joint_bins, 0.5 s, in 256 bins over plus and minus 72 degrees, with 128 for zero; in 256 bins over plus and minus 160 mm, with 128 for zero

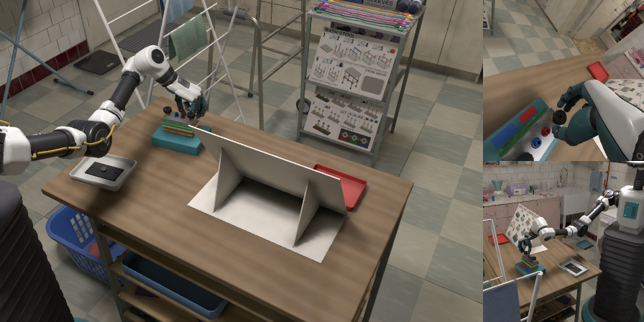R joints 54 14 52 -27 -94 69, 599 -464 129, 0 1 -100, 10 -99 -1, 31, tips 15 24 125, 24 70 125, 6 70 125, -10 40 66, -21 39 60. Torso joints 360. Base. Camera -614 -804 993, 75 11 -65, 14 -99 -1

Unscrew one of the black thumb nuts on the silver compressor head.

128 128 127 128 128 129 16 129 138 126 127 123 127 128 123 127 128 128 126 128 128 126 128 128 128 128
